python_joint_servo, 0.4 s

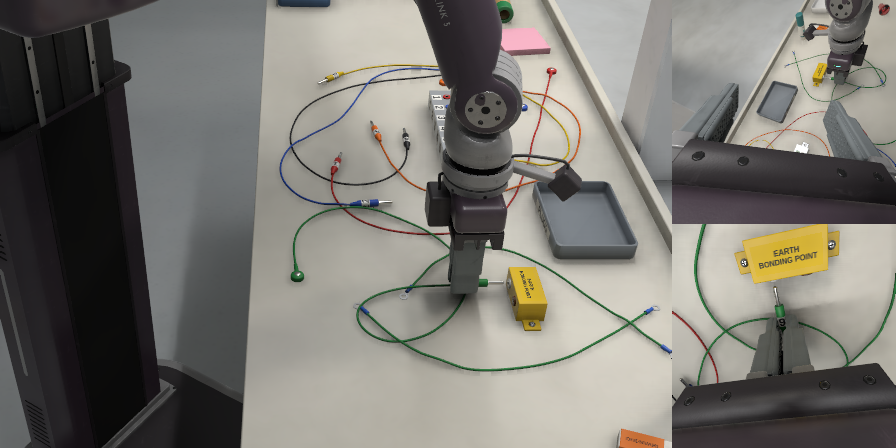R joints -24 73 14 70 0 23 169, 480 -5 884, 1 1 -100, 57 -82 0, 8. L joints 30 6 58 133 -44 -72 136, 353 185 1133, 81 -30 -50, -54 -73 -43, 94. Torso joints 895. Camera 753 -732 1524, -41 69 -60, 85 53 3
right.servo_j([-0.411, 1.266, 0.240, 1.219, 0.000, 0.399, 2.950])
right.gripper.move(0.008)
left.servo_j([0.518, 0.110, 1.015, 2.324, -0.776, -1.260, 2.381])
left.gripper.move(0.094)
torso.move(0.895)

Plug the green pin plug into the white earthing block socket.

right.servo_j([-0.413, 1.296, 0.218, 1.175, 0.000, 0.434, 2.952])
right.gripper.move(0.000)
